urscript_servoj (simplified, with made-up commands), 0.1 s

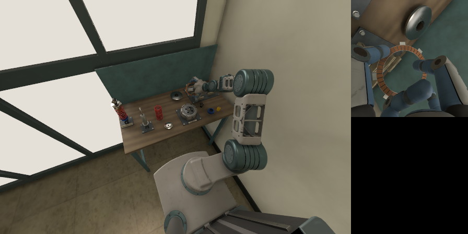R joints 96 -72 37 101 -25 -5 -16, 622 -268 134, 77 12 -63, 63 -5 77, 94, tips 0 -61 158, 22 0 158, 0 52 159, 24 0 98. Torso joints 572. Base. Camera 7 135 749, 54 -23 -81, -39 -92 0
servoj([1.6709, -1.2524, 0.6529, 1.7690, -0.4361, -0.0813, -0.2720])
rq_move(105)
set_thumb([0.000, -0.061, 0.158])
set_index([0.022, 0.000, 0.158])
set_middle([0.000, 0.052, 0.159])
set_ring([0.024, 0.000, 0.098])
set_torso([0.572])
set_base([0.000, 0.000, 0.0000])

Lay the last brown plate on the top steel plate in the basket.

servoj([1.7213, -1.3685, 0.5276, 1.9361, -0.3533, -0.1100, 0.1823])
rq_move(129)
set_thumb([0.000, -0.050, 0.157])
set_middle([0.000, 0.036, 0.156])
set_ring([0.023, 0.000, 0.099])
set_base([0.000, 0.000, 0.0002])
